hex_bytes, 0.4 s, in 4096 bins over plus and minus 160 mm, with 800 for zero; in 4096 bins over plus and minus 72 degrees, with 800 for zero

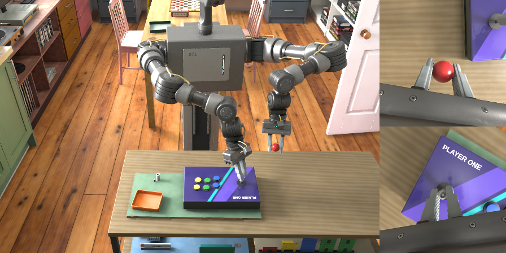R 205 1041 1081, 24 93 -27, -75 0 -67, 14. L 346 985 1169, 1 95 -31, -95 10 30, 32. Base. Camera 1149, 0 60 80, 100 0 0

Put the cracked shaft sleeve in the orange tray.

89C7FD669800800800E6D800800800800800800FFF800800800
